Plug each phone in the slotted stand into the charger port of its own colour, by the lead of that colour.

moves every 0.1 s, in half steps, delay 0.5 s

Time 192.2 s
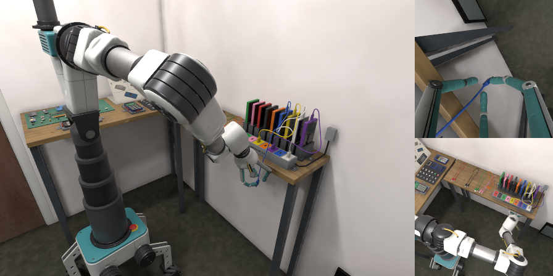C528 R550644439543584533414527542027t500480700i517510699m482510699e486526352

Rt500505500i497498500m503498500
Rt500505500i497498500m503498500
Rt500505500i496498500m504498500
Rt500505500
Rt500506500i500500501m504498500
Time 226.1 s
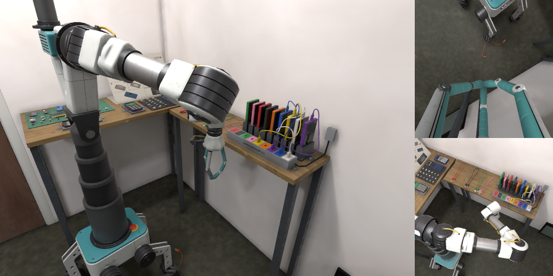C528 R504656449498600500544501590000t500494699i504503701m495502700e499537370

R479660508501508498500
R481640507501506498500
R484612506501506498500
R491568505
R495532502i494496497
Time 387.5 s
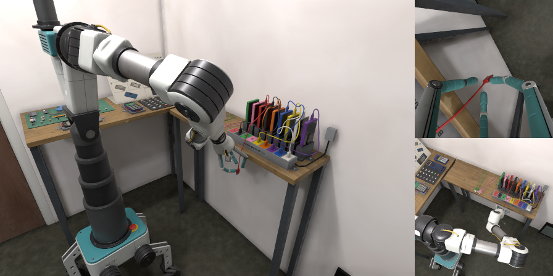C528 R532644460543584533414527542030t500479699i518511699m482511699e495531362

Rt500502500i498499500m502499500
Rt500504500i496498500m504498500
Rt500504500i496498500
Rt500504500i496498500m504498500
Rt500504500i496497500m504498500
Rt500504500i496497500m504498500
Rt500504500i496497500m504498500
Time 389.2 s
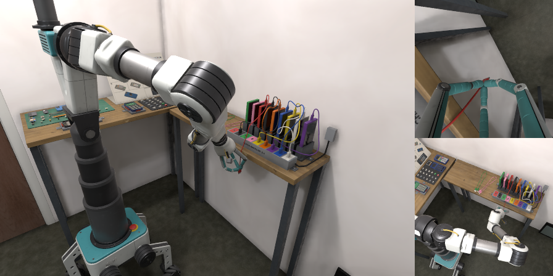C528 R533645461543584533414527542000t500493699i506503700m494504700e495531363

Rt500515493i481489491m518489491
Rt500503499i497498498m503498498
Rt500516494i481489490m519489491
R496496500t500512495i485491492m515491493
R485478493499500502500t500506497i492495496m508495496
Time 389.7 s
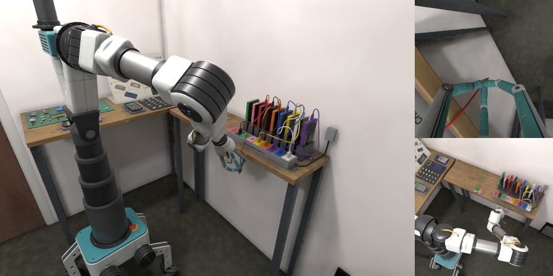C528 R533645461543584533414527542000t500495701i505503701m495503701e495531363

R474456484498500504500t500504498i495497497m506496497
R464430482497502507500t500505498i493496497m507496497
R455414488496506509500
R453400516498516514500
R450392543500526520500
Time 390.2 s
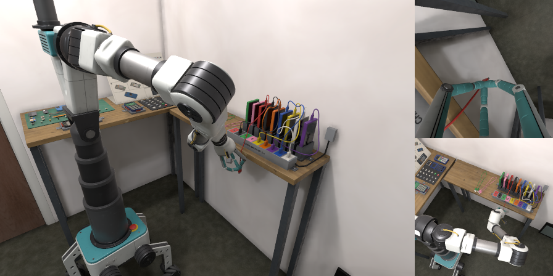C528 R532645460542584533413527542000t500496700i504503701m495503701e495531363

R452384566503534523500
R452384577502536525500
R458388582501538522500
R467396588498540519500
R480408592492542512500
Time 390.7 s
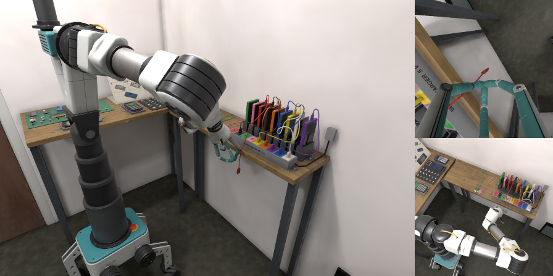C528 R524628460538588529415520549000t500495700i505504700m495504700e491527357

R494420596489542506500
R502432593487540500500
R506442584487536499500
R504458559492526499500
hold
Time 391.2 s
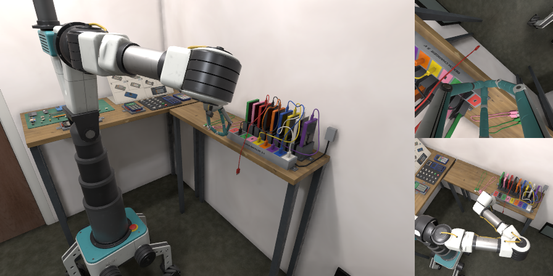C528 R517606477531593520430509571000t500495700i505504700m495504700e502524373

R499490508498506499500t500505498
hold
hold
hold
Rm507496497
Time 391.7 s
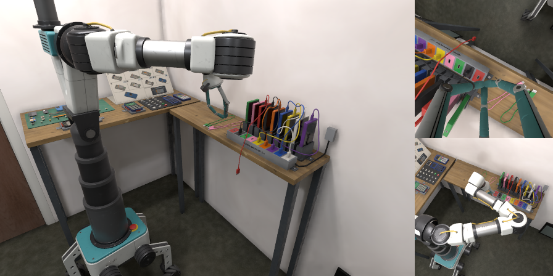C528 R518595491534594505447514584000t500495700i505504700m495504700e512519398

hold
hold
R497500501
Ri493496497
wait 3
R499498502 B498500500
R504498506 B495500500
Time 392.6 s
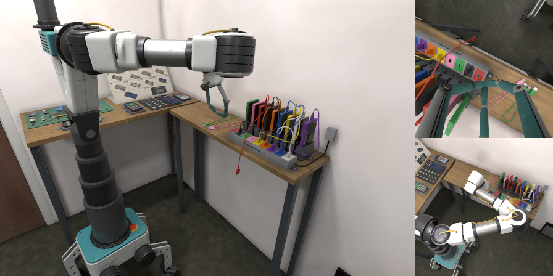C528 R518595491534594505448514584000t500495700i505504700m495504700e512519399

R511496509 B492501500
R516496514 B489501500
R520496518 B488501500
R518496519500500500500t500504498m507497497 B488500500
R517498516 B490500500
R514498513 B493500500
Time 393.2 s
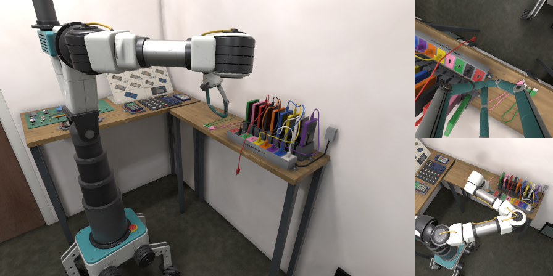C528 R518596491534594505448514584000t500495700i505504700m495504700e511519398

B497500500
hold
hold
hold
hold
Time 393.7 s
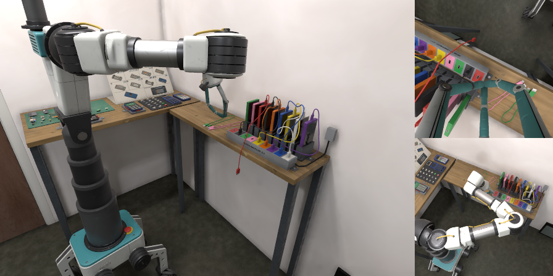C528 R518595491534594505448514584000t500495699i505503700m495504700e507519397

R474508479515512505500t500503498i495497497m505497497
R454520457531526510500t500496499i502501498m498501498
R442534430543538513500t500486500i511506499m489506499
R452544412546544514500t500483501i515508501m485509501
R486558397538548513500i512507501m488507501
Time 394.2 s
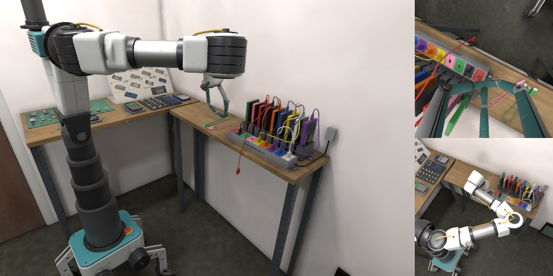C528 R518595491534594505448514584000t500495699i505503700m495504700e507519397

R523570387529550513500
R548576381520550514500t500499500i501501500
R559576384517548512500t500501500
R555568398513540510500i499499500m501499500
R544554417510532507500
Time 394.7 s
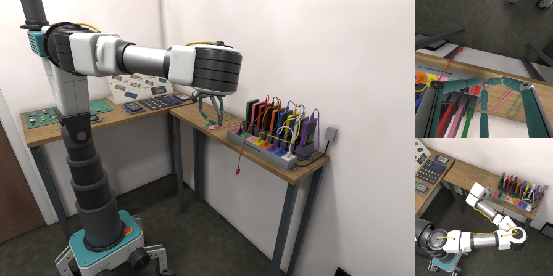C528 R510603478530593521471488595030t500478699i518511700m482511700e499525373

R527534446505520504500t500501500
hold
R501502492500504500500
hold
hold
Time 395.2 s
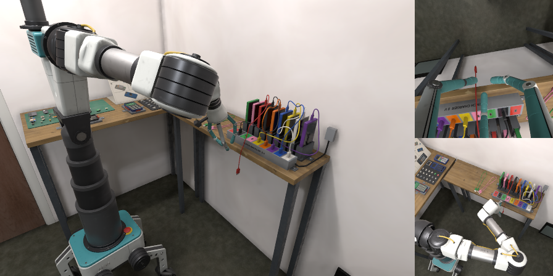C528 R521618456529593524503474597031t500478699i519511700m481511700e485525353

hold
R500508504493478490500
R503520508487456481500
R507528510481440474500
R507532510478436472500
R507532510478434470500
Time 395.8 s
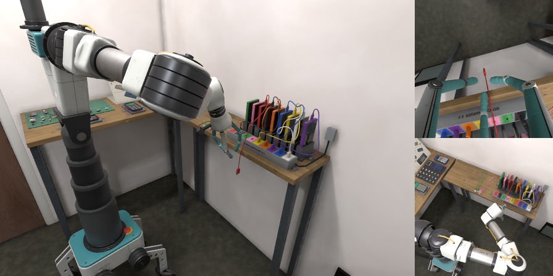C528 R523620453530593523508474596030t500479699i519511700m481511700e484525351

R506532511478432470500
R507530510478432470500
R507530510478432470500
R507532508480434471500
R507532508480434471500e506502507
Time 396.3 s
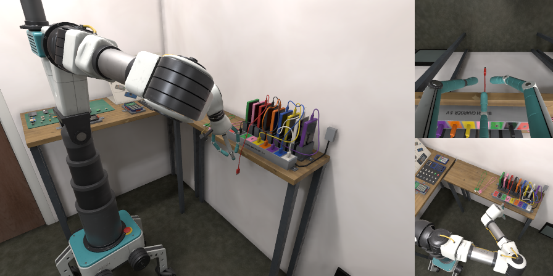C528 R525625454535591524473486595030t500479699i519511700m481511700e485527353

R507532508478434470500e506502507
R507528508479436473500
R504520506485454480500
hold
hold
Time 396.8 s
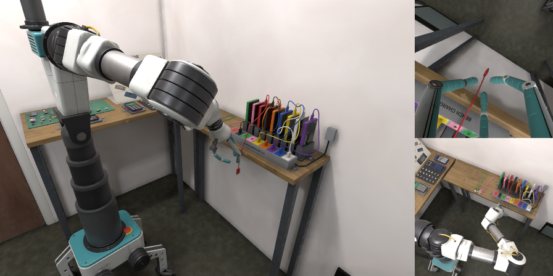C528 R527632456541587529431509572030t500479699i519511700m481511700e487530355

hold
hold
R505512504
R514526508
R517534512
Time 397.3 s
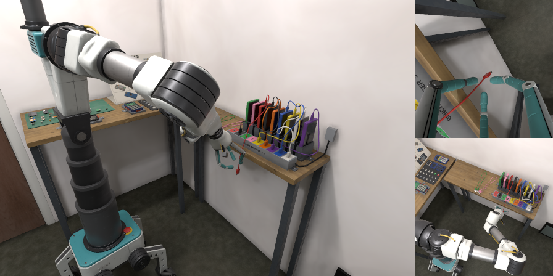C528 R529637458543584533414527543030t500479699i519511700m481511700e487530356

R517534512
R514528513
R510524511
R507516508
hold
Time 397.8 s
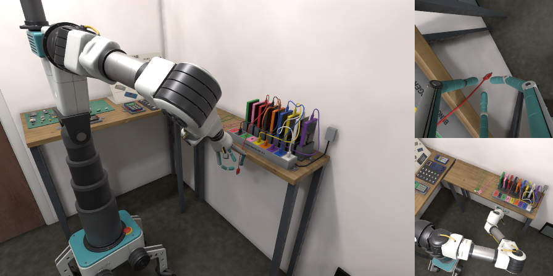C528 R531640459543584533414527542030t500479699i519511700m481511700e489532358

hold
hold
hold
Rt500505500i495497500m504497500
hold
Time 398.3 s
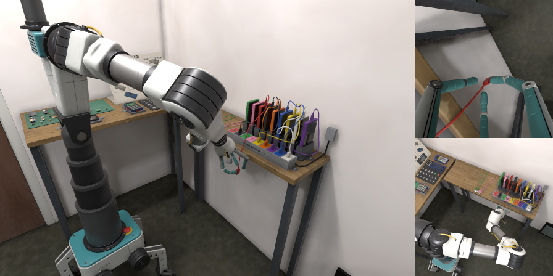C528 R533646461543584533414527542030t500479699i519511700m481511700e491534362

Rt500505500i495497500m504497500
Rt500505500i495497500m504497500
R497496501i495497500m504498500
Rt500505500i495497500m505498500
Rt500505500i495497500m505498500
Rt500505500i495497500m504497500
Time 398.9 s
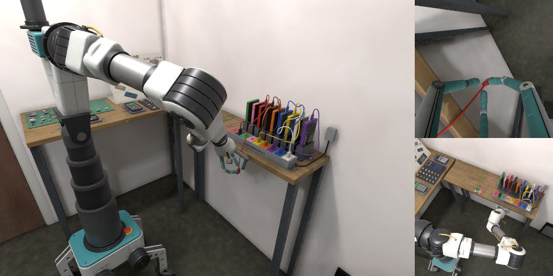C528 R533646461543584533414527542020t500484699i514508700m485508700e491534362

Rt500505500i495497500m504497500
Rt500505500i496498500m504497500
Rt500505500i494497499m505498500
Rt500506500i494496499m505497500
Rt500507499m506496499
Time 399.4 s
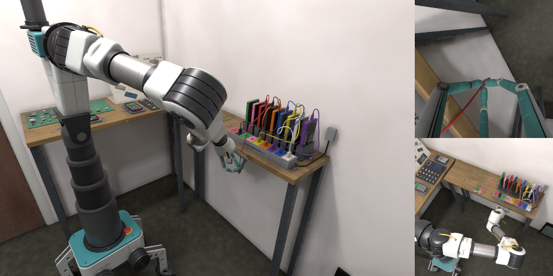C528 R533645461543584533414527542003t500492699i506504700m492505700e491534362

Rt500504498i497497498m504498498
Rt500509496i489492495m511493495
Rt500502498i498497498m503498498
Rt500505498i495496497m506496497
Rm505496497
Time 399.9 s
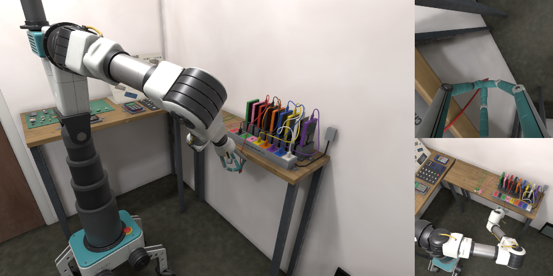C528 R533645461543584533414527542000t500495701i504504702m494503701e491534362

R491486496499500502500t500507498i493495497m508495497
R478466486498500504500i493495497
R467440481497502507500t500514495i483489492m516490493
R457420483496504509500t500521491i474484486m525485487
R453404503497512512500t500524490i470482484m529483485
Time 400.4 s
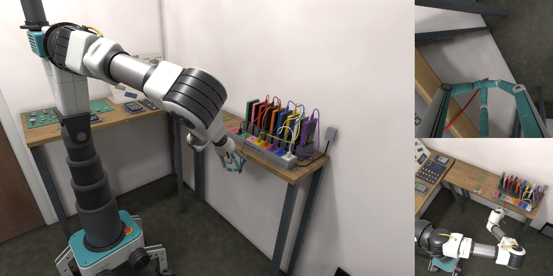C528 R533645461543584533414527542000t500495700i505503701m495503700e491534362

R450394532499522517500t500524490
R449388558501530522500t500517492i478486488m523486488
R451382574502534525500t500515494i481487490m520488490
R455384580503536523500e544478562
R464390585500538520500t500510496i487491494m514492494
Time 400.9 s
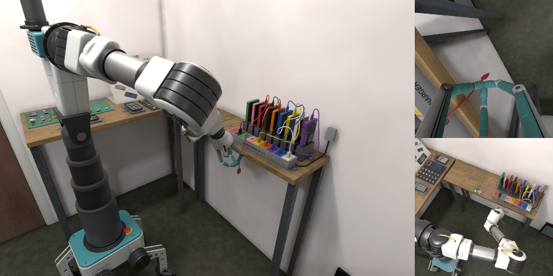C528 R527634458540586531414524544000t500497700i503503700m496503700e487529356

R475402588496542514500t500504498i495496497m506496497
R490414594490544508500t500504498m506497497
R499426594488542503500i493496497m507496497
R506438588487538500500i493496497
R505452571489530499500
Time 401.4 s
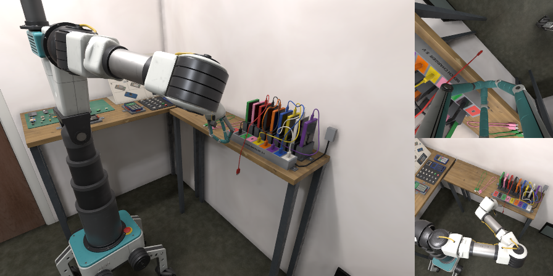C528 R518611472532592524424510564000t500496700i504504700m495503700e495526365

R502470543494520499500m507496497
hold
hold
hold
hold
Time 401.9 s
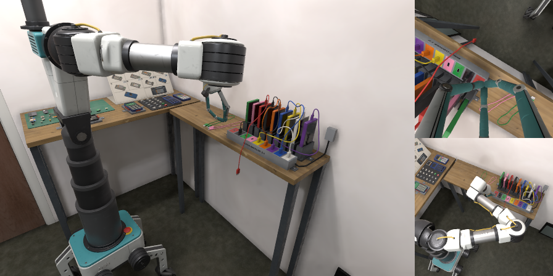C528 R518597489533594508445513582000t500495699i505504700m495503700e506520393

R474508479514512504500t500504498
R454520457529524509500t500500499i498498498m503499498
R443534428543536513500t500490500i507504499m493504499
R453544410546544514500t500483500i514508500m486509500
R486558397538548513500t500485500i514508500
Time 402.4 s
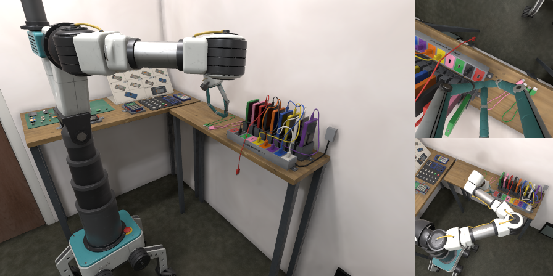C528 R518595491534594505448514585000t500495699i505504700m495503700e507520397

R521570386527550512500t500492500
R549578384519548511500i503501500m498501500
R558578383517548512500
R554568397513540510500t500501500i499499500
R544552417509532509500m500499500
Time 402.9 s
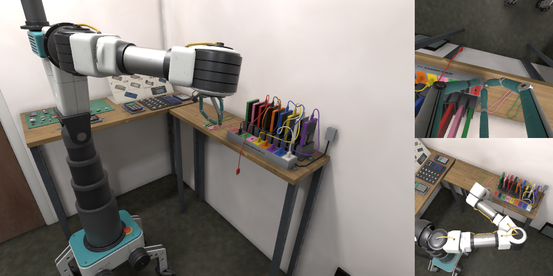C528 R510603478530593521471488595027t500479699i517510700m483511700e499526373

R528532449506520505500
hold
R501504492
hold
hold
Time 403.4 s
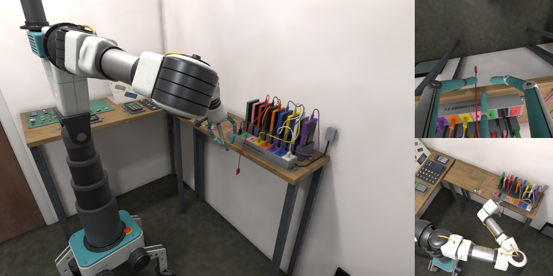C528 R521618456529593523503475597031t500478699i519511700m481512700e485526353

hold
R500508504492480490500
R503520508485458480500
R505528509481442474500
R507530510480436471500
R507532510478434470500
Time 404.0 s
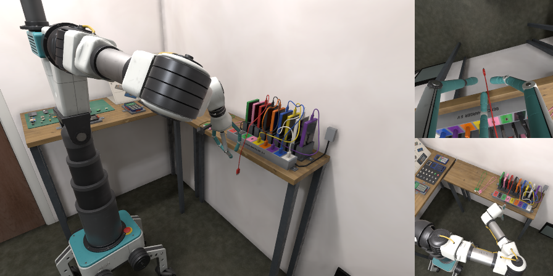C528 R523620453529593523507474596031t500479699i519511700m481511700e484525351

R507532510478432470500
R507532508478432470500e506504507
R507532508478434470500
R507532508480434471500
R507532508480434471500
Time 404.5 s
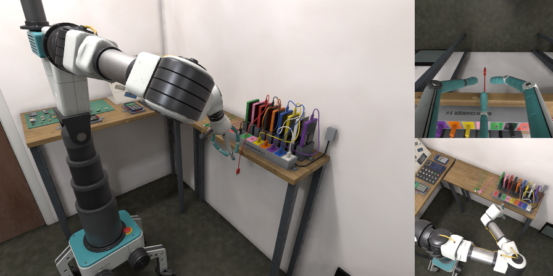C528 R525625454535591524473486595031t500479699i519511700m481511700e485528353

R507532508480434471500
R507530508480436471500
R505522504485454480500
hold
hold
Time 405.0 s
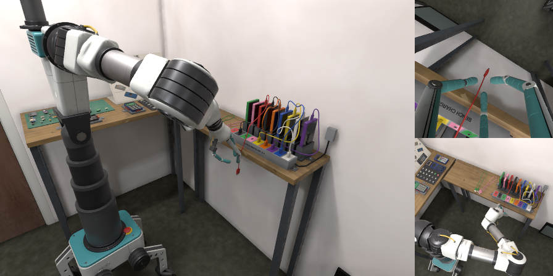C528 R527632456541587528431509572031t500479699i519511700m481511700e487529355

R497498501
hold
hold
hold
hold
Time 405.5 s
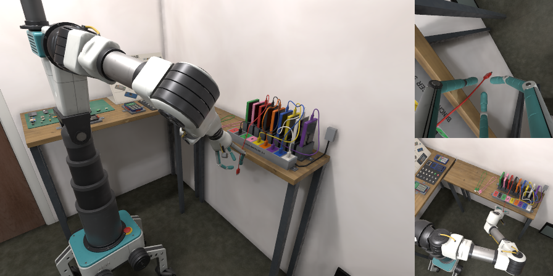C528 R529637458543584533414527543031t500479699i519511700m481511700e487531356

R497496501
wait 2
R504510506
R510524511
R515532516
R516530514
R514526513
R511522509
R506516507
